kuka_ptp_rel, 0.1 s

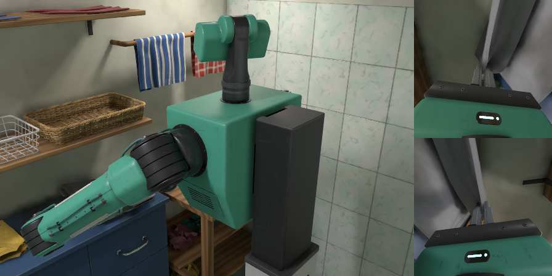R joints 57 30 -100 97 -24 -71 17, 675 -99 101, 97 1 -26, 26 0 97, 7. L joints 49 30 -88 97 -27 -68 9, 676 100 102, 97 0 -26, -26 -1 -97, 6. Torso joints 709. Base. Camera -582 781 894, 64 -67 -38, -73 -69 0

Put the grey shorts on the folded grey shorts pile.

R: PTP_REL {A1 -0.56, A2 0.26, A3 -0.16, A4 0.74, A5 0.19, A6 -0.36, A7 0.02}
R: GRIP(6.8)
L: PTP_REL {A1 -0.46, A2 0.20, A3 -0.36, A4 0.66, A5 0.33, A6 -0.56, A7 -0.19}
L: GRIP(5.6)
